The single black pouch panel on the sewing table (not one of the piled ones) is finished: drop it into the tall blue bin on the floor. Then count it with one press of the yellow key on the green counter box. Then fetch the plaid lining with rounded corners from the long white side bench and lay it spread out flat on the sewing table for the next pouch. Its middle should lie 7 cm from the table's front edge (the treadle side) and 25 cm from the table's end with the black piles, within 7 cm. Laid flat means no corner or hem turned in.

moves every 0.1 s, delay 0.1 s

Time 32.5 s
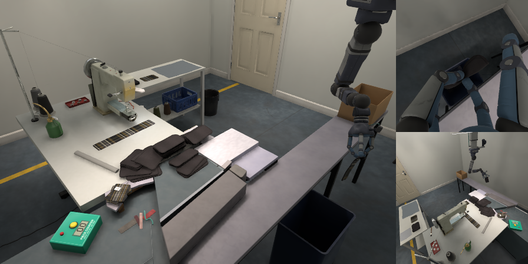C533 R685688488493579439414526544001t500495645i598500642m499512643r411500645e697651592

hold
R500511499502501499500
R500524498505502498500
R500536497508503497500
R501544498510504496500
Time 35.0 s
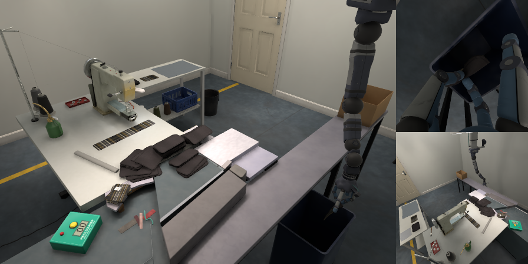C533 R686765491499599486428509569001t500495645i598500642m500512644r411500645e692653544

hold
hold
hold
hold
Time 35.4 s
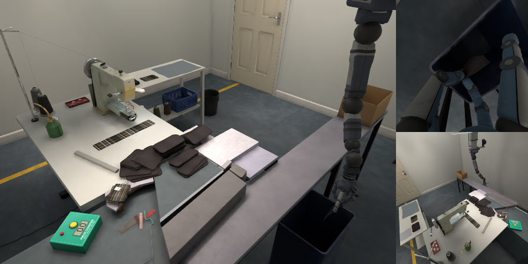C533 R686765491499599486428509569001t500495645i598500642m500512644r411500645e692653544

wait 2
Rt500516488i501500499m500477485r498500499
Rt500505495i507500495m500487493r489500494
Rt500491500i509500494m500501500r482500490
Rt500486502i511500492m500508503r479500486
Rt500487502i509500493m500510504r486500490
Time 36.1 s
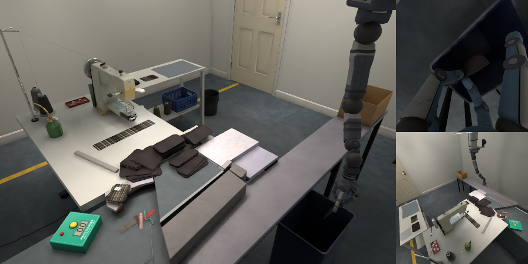C533 R686765491499599486428509569011t500487645i607500635m500513644r394500636e692653544

Ri505500496r492500493
R500497498t500498500m500503501
R499491493498502500500i504500496r498500498
R499484489495504500500t500501500m500499500
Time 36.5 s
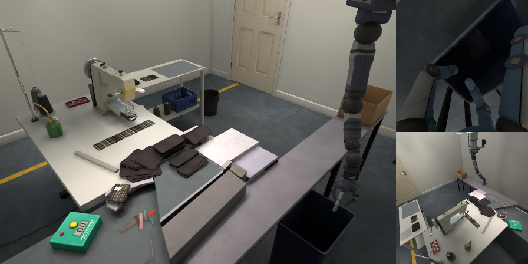C533 R686763489498599485429510570025t500479646i612500632m500520647r386500630e692653545

R498476486493506500500i503500497
R499467485492507499500
R499459485491507499500
R498454485491508499500
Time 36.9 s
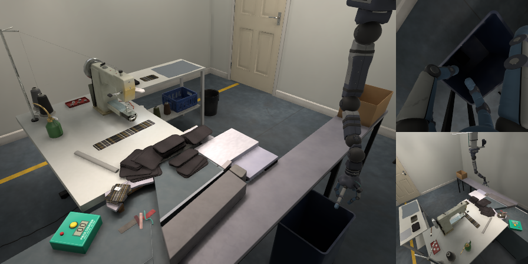C533 R685750483497596474436518574024t500480646i612500632m500520647r385500629e693655557

R498449481490509498500
R497446474489509498500i504500496
R497447470489509497500
R497450466490509497500
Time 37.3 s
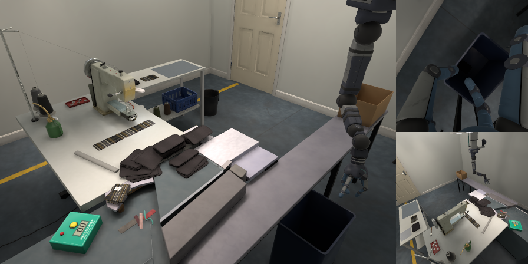C533 R685730474496592462445530578024t500480646i612500632m500520647r385500629e694656563

R496451462490509497500
R496452460490509496500
R495453460490509496500
R495453461491509495500
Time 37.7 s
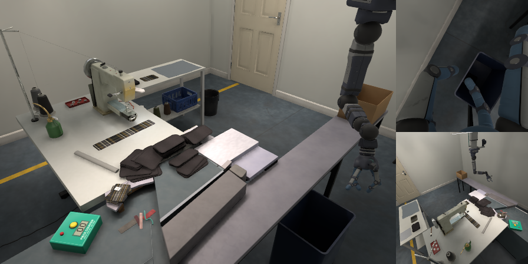C533 R683709458495586449458544579024t500480646i612500632m500520647r385500629e693655555

R497452463491509495500
R496453466491508495500
R498457471491507496500
R497464477492506496500
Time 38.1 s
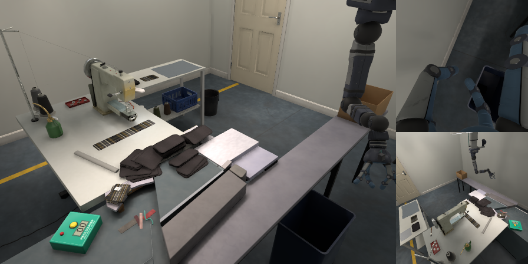C533 R681686441493578438473559576024t500480646i612500632m500520647r385500629e692653545

R499472484494504497500
R498482491497503498500
R500492496
hold
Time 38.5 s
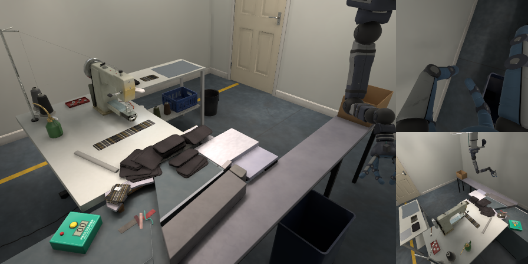C533 R681677436493574434479564574024t500480646i612500632m500520647r385500629e692652541

hold
hold
hold
B496499499
B489497498
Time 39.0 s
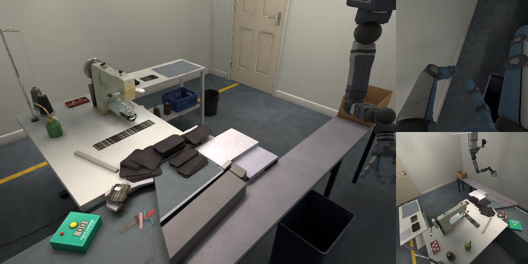C533 R680677436493574434479564574024t500480646i612500632m500520647r385500629e691652541

B481496497
B473494496
B465492495
B457490494
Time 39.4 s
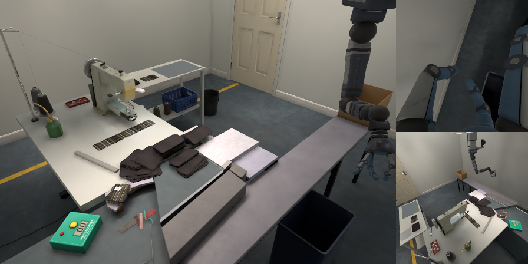C533 R673678446492575434480564574024t500480646i612500632m500520647r385500629e686652551

B451489493
B446488492
R500500500 B441487492
B437486491
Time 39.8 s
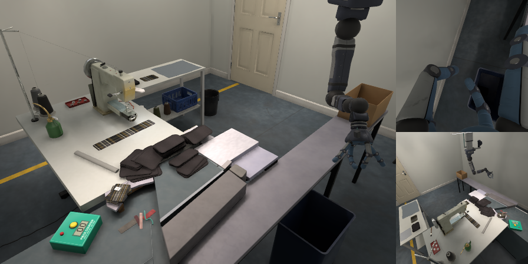C533 R661678464491575434481564575024t500480646i612500632m500520647r385500629e674652571

B434485490
B432484490
B431484490
B431485490
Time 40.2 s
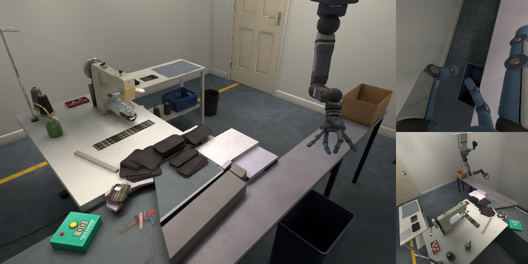C533 R643678491489575434483564575024t500480646i612500632m500520647r385500629e659652598

B432485490
B433485490
B436486490
B441487491
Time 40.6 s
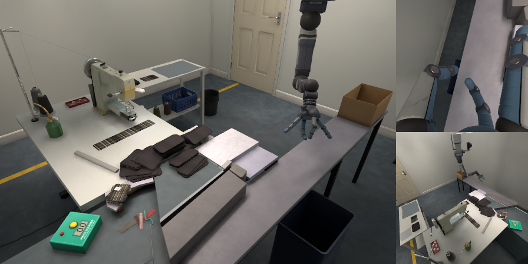C533 R624678522487575435486564576024t500480646i612500632m500520647r385500629e645652625

B446488492
B451489493
B457490494
B465492495
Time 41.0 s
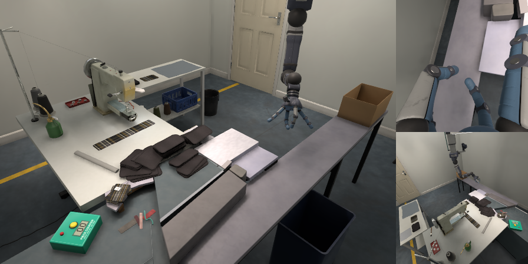C533 R614678541485575435487564576024t500480646i612500632m500520647r385500629e636652645

B473494496
B480496497
B488497498
B495497499
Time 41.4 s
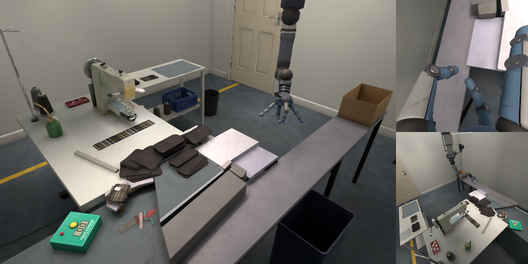C533 R608678552485575435488564576024t500480646i612500632m500520647r385500629e632652654

B495492497
B490481493
B482469488
B476459484
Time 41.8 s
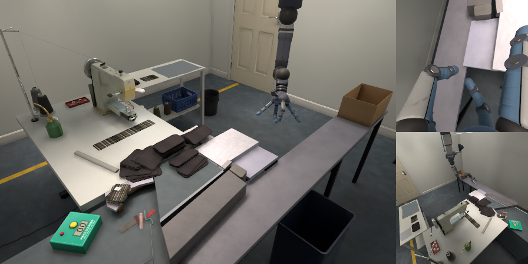C533 R597678555483574435490564576024t500480646i612500632m500520647r385500629e624652657

B471451481
B469447479
B468446479
B470448480
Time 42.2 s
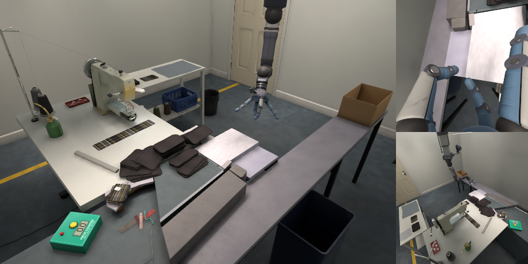C533 R566678567479575437494564577024t500480646i612500632m500520647r385500629e599652667

B473453482
B477461484
B482470488
B489482493
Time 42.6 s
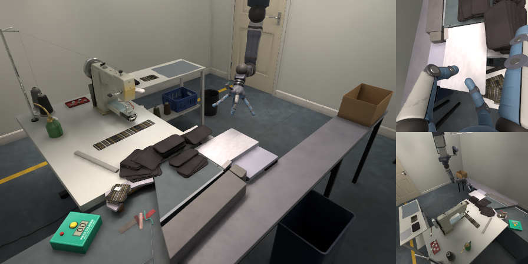C533 R543678577477575438498564577024t500480646i612500632m500520647r385500629e579652676

B496493497
B502498500
B507495501
B510490500
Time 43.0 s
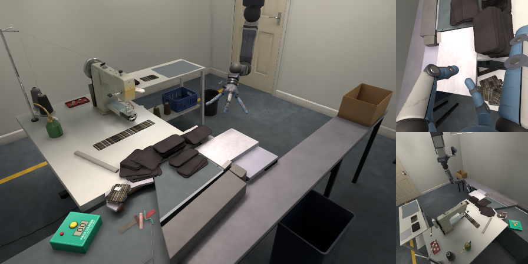C533 R539678578476575438498564577024t500480646i612500632m500520647r385500629e576652676

B513485500
B517481500
B520476500
B524473500
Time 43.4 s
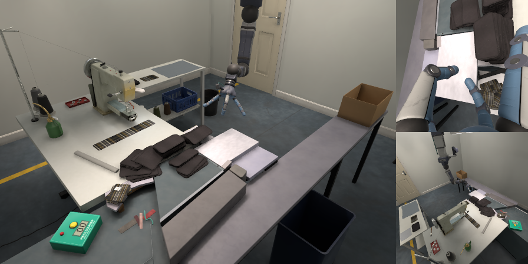C533 R533678572476574438498564577024t500480646i612500632m500520647r385500629e569652669

B527469500
B530466500
B533463500
B536460500
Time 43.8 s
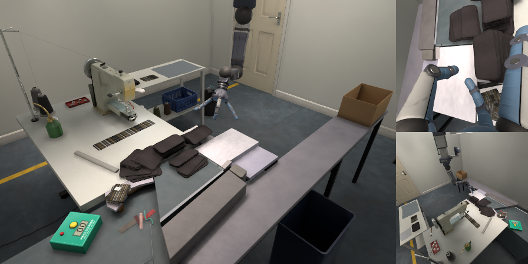C533 R519678559476574438498564577024t500480646i612500632m500520647r385500629e555652656

B539457501
B541455501
B543453500
B544451500
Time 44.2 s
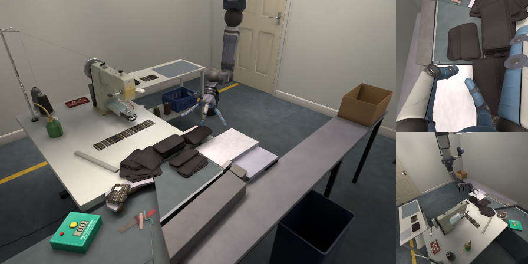C533 R499678539476574438498564577024t500480646i612500632m500520647r385500629e536652637

B546448500
B547447500
B549446500
B550445501
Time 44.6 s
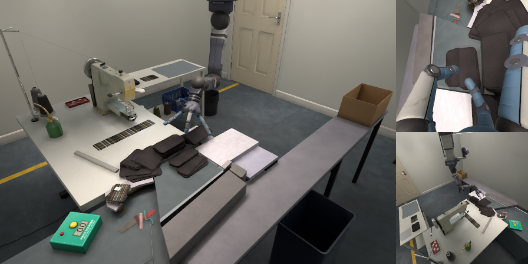C533 R477678518476574438498564577024t500480646i612500632m500520647r385500629e514652616

B550444501
B550444500
B550445500
B549446500
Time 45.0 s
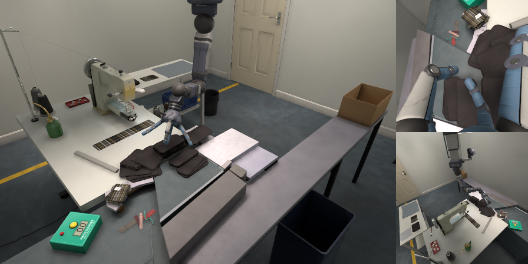C533 R457678498476574438498564577024t500480646i612500632m500520647r385500629e491652593

B548446501
B548447501
B547448500
B545450500
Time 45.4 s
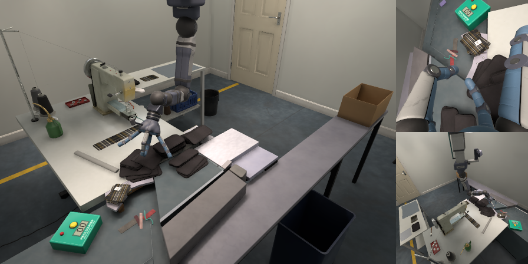C533 R435678476476574438498564577024t500480646i612500632m500520647r385500629e469652572

B543452500
B541454500
B539456500
B537459501
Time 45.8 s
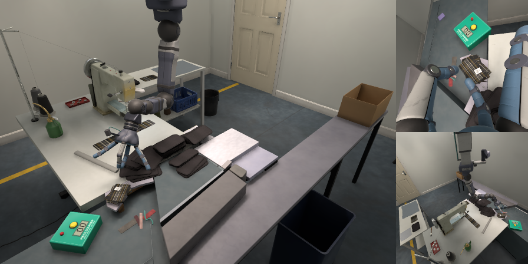C533 R415678456476574438498564577024t500480646i612500632m500520647r385500629e450652553

B534463501
B531466500
B527469500
B524473500
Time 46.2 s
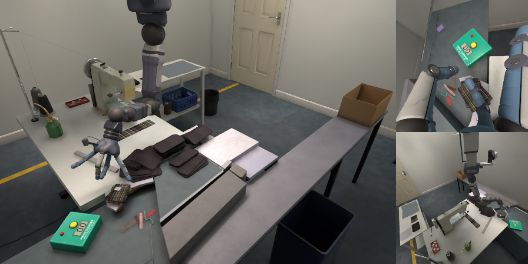C533 R400678441477574438498564577024t500480646i612500632m500520647r385500629e436652538

B521477500
B518481500
B514484500
B510488500
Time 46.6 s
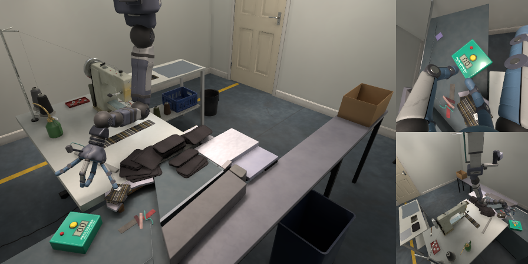C533 R391678432477574438498564577024t500480646i612500632m500520647r385500629e427652530

B506493500
B503497500
hold
hold
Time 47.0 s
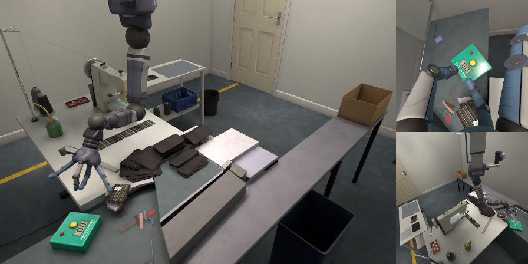C533 R388678430477575438498564577024t500480646i612500632m500520647r385500629e425652528

R496509494502501499500t500501500i503500497m500498500
R492519487503502498500t500505500m500495500
R488528480505503497500m500494500
R486535479506503495500t500505500m500494500
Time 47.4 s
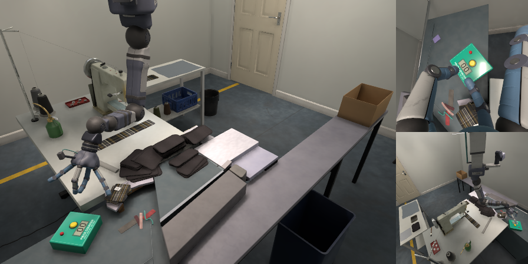C533 R385685425477578442502560580016t500484647i611500632m500516647r385500629e423650523

R485537479507504495500t500505500m500494499
R486537483507504495500t500505500m500494499
R490533488507504496500t500505500m500494500
R491528493506503497500t500505500m500495500
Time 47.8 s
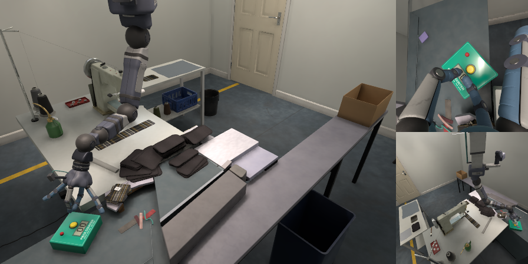C533 R380699418480584450510552585005t500489647i611500632m500510646r385500629e417643510

R495522496504502498500t500505500m500495500
R497518498t500502500m500498499
R499515499501501499500t500506496i502500498m500490494r502500502
R499514500t500514491i499500500m500479486r505500504
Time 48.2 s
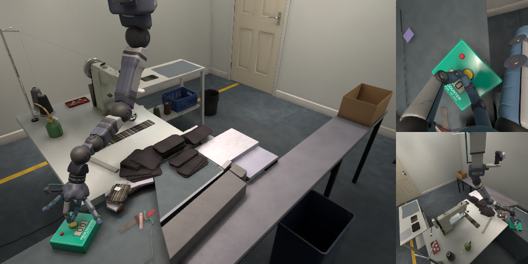C533 R378710416481587455514547587000t500493647i611500633m500506646r386500629e415639505

R500512500t500516490i495500504m500477485r506500505
R501511502t500508496i491500507m500487493r506500505
R501506501t500502499m500496498r506500505
Rt500501498i499500500m500497498r507500505
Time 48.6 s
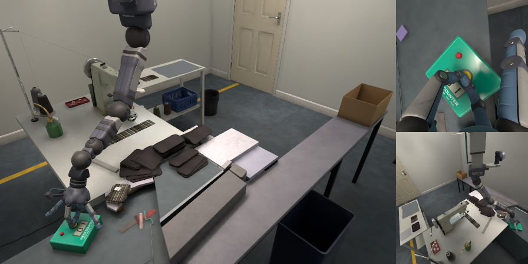C533 R378713417481587455514547587000t500493647i601500640m500504646r393500635e414638504

Rt500502498i504500497r507500505
Ri506500496m500498499r504500502
R500501500i507500495m500499499r502500501
R500497500t500503498e499494499
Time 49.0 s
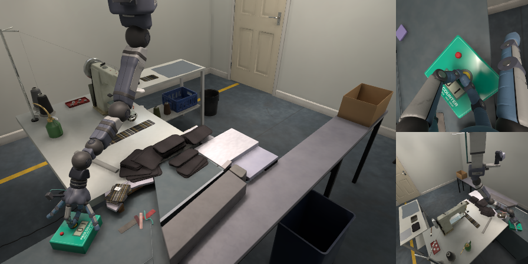C533 R378713417481587455514547587000t500492646i604500638m500504645r399500639e414638504

R500488500i504500497r499500499e499487500
R500480501e500482501
R500475500t500502499r498500499e501480502
R500475500e500480502
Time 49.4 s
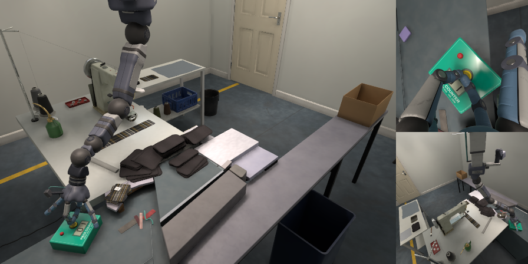C533 R378706417481587455514547587000t500492646i607500636m500505646r398500638e414632504

R500477500e500480501
R500483500e499479499
R500491500e499481498
hold
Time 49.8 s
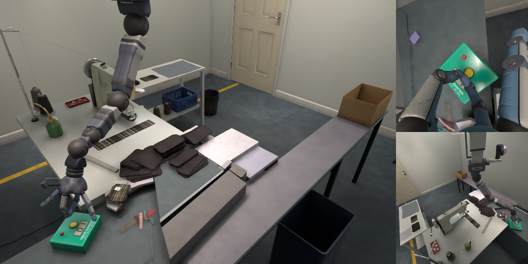C533 R378699417481587455514547587000t500492646i607500636m500505645r397500638e414623504

hold
hold
hold
R503499505499499501500
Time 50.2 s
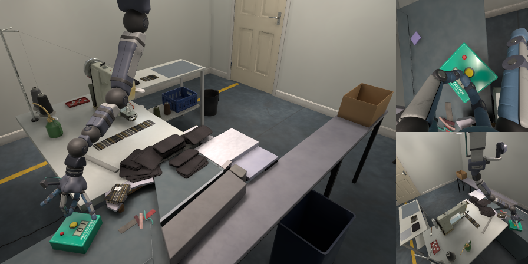C533 R378698417481587455514547587000t500492646i607500636m500505645r397500638e414623503

R505498512498498502500t500499499i502500498m500501499r499500499
R509498521497497502500t500491501i504500497m500510501r494500495
R511495527496497503500t500485501m500518502r489500492
R513491533496497504500t500486501m500517502r491500493
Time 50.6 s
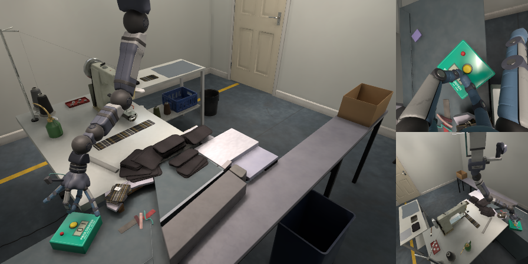C533 R381697424480585451509551585014t500484646i608500635m500513646r391500634e419631516

R516486537496496504500i504500497r494500495
R516481540495496504500t500497500i504500496
R517478543495497505500i504500496m500501500
R517476540496497504500t500501500
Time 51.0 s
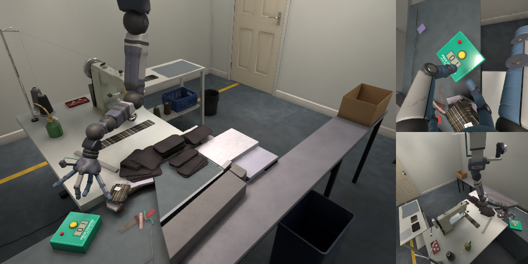C533 R387690439478581445502557582032t500476647i612500632m500524647r388500632e428639538

R515477535497497503500
R510480527498498503500
R508486520498499502500m500499500
R505492510
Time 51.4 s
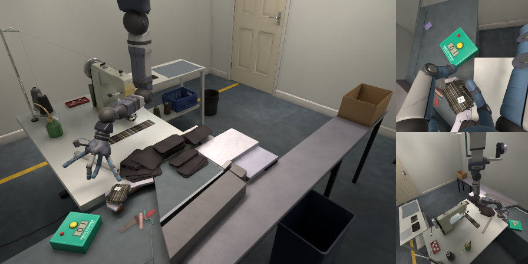C533 R393680454476577441496560580031t500477647i614500629m500524647r388500632e434640552

hold
hold
hold
hold
